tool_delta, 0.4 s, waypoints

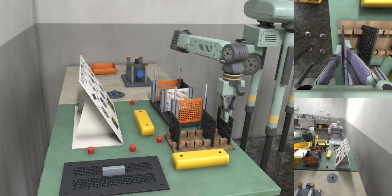R 317 436 977, 0 100 0, -98 0 -20, 3. Base. Camera 549, 1 35 94, 100 -2 0

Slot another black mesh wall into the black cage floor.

R475503341499500499497
